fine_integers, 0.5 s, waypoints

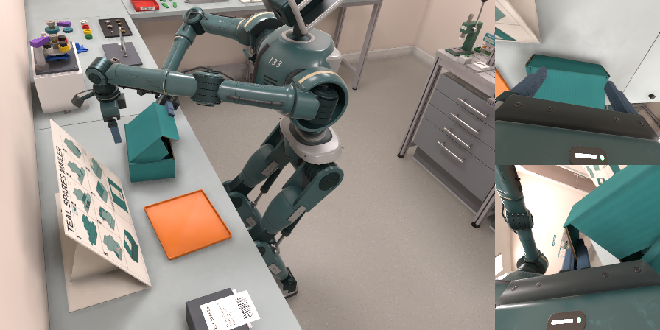R 417 -78 136, 3 100 1, 50 -1 -87, 2. L 593 -26 152, -9 -16 -98, -3 -99 16, 110. Base. Camera 589 1096 915, -29 -71 -64, -95 31 8
41675,-7800,13588,-15314,-3838,-4300,222,59279,-2575,15223,29778,-528,-1326,10970,0,0,0

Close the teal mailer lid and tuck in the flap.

41673,-7772,13622,-15239,-3842,-4339,6,59604,-3134,6145,29746,-426,-1256,10970,3,7,0
